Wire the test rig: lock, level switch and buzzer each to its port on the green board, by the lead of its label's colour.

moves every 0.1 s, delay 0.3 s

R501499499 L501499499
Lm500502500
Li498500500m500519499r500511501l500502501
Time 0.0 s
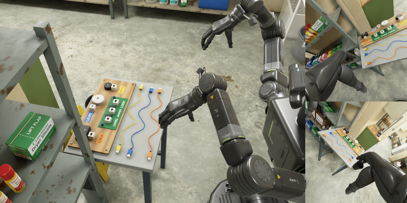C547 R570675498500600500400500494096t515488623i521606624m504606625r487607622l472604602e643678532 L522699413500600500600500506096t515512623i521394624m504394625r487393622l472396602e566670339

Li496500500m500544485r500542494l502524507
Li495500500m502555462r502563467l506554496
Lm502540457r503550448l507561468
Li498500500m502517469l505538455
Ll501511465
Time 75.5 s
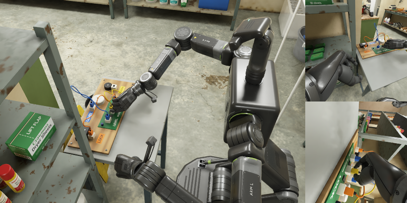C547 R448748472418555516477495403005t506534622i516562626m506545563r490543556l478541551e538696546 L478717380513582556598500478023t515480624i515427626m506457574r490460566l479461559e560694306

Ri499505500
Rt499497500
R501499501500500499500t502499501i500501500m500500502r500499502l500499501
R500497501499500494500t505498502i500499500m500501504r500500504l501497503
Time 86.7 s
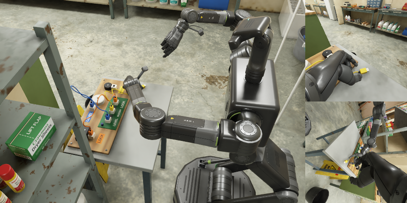C547 R515717542450585515472500404023t515520624i515573625m506543574r490540566l479539559e616691576 L480754516541582539569500428014t515474624i515433625m506456574r490460566l479461559e499697406

Lt499496500i500505500
Lt499496500i500506500
Li501506500
L501498499t500497499i501504499r500500499
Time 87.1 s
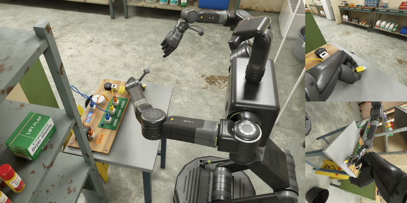C547 R515717541450585515472500404023t515520624i515573625m506543574r490540566l479539559e616691576 L481757518542582539568500427007t516470624i515439626m507457574r490460566l478461560e499699407

L501491499500500501500t500492498i501508497m500500498r500500498l501500498
L501482499500502504500t501488496i502510495m500500497r500500497e499483501
L500473499498506511500t501493498i501506498m500500497r500500497l501499497
L500468500495510520500t501494499i501504499m500500497r500500497
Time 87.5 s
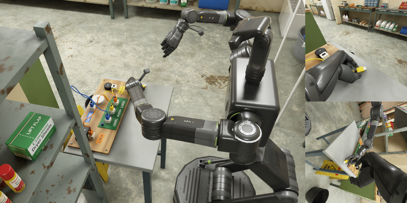C547 R515717542450585515472500404023t515520624i515573625m506543574r490540566l479539559e616691576 L481756518542582539568500427006t515469625i516441626m507457574r490460566l478461559e499698407

L498468500493512526500t500495499m500500497r500500497l500500498
L495471499492513528500m500500497r500500497l500500498
L492476498492514528500m500500497l500500498e504480505
L489480498493515529500e502491502
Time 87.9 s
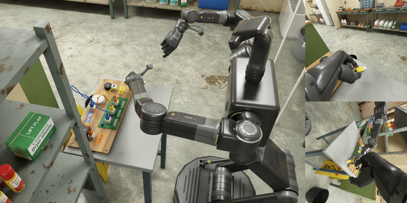C547 R515717542450585515472500404023t515520624i515573625m506543574r490540566l479539559e616691576 L480747518527591531560510420005t516469624i516440626m507456570r490460562l479460557e499684409

L487484497493514529500t501495499i500506498m500499498r500499499l500499498e500499502
L485486497493514529500e501497500
L484490496493514528500e501496502
L483493496493514528500e500500500
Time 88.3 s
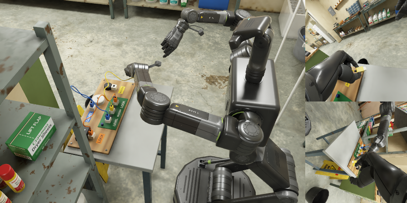C547 R515717542450585515472500404023t515520624i515573625m506543574r490540566l479539559e616691576 L475738517492598518535520409005t515469624i516440626m507456567r490460560l479460554e500678410

L483496496492514529500e500502499
L480497496493514529500
L477499496493514529500
L475504495493513528500t501494498r500499499
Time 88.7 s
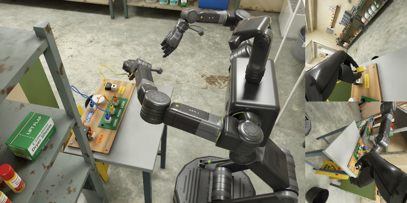C547 R515717542450585515472500404023t515520624i515573625m506543574r490540566l479539559e616691576 L465734515451586513504517402006t515469625i516441625m507455566r490459559l478459553e500678409

L474510498494511523500i501505498
L473515499496508517500e498524505
L479517501498505509500t501495499e499527505
L486514501e500524505
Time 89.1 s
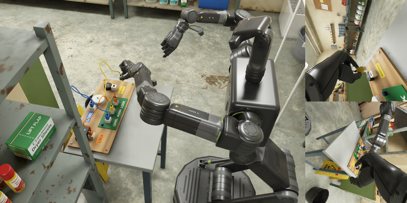C547 R515717542450585515472500404023t515520624i515573625m506543574r490540566l479539559e616691576 L455734514426566517482505402006t516469624i516441625m507455566r490458559l478459553e500680409

L494505501e501512504
hold
hold
L501499498
